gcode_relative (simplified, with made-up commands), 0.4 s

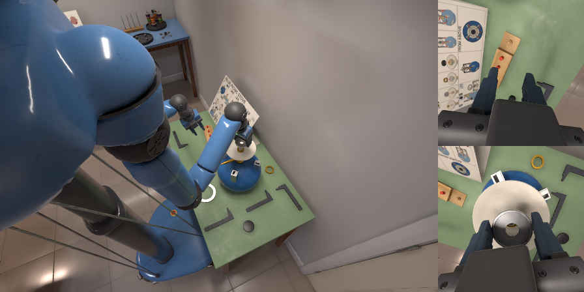R 467 -140 341, 27 4 -96, 15 -99 1, 58. L 413 113 249, 28 -9 -96, -91 28 -29, 38. Base. Camera 34 -486 1046, 39 45 -80, 72 -69 -4

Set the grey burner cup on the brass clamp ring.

T1 G91 G1 X-0.4 Y3.5 Z-4.2 A0.0 B0.0 C0.2 S50.3
